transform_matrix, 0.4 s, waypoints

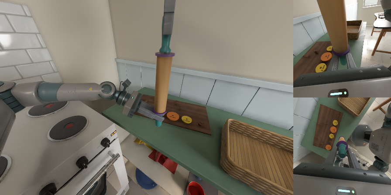R 484 -43 431, 0 0 -100, -99 15 0, 42. L 485 -49 106, -12 -90 -42, -99 13 0, 25. Base. Head 2 31. Camera 145 4 411, 85 3 -52, 4 -100 0
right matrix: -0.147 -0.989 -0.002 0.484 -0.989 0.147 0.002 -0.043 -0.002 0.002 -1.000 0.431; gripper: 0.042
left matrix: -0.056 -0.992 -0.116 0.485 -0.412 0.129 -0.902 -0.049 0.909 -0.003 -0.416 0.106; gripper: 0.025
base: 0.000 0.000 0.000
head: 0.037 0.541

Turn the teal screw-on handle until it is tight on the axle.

right matrix: 0.820 -0.572 0.003 0.484 -0.572 -0.820 0.000 -0.042 0.002 -0.002 -1.000 0.431
left matrix: -0.056 -0.992 -0.116 0.485 -0.411 0.128 -0.903 -0.049 0.910 -0.003 -0.415 0.108; gripper: 0.000
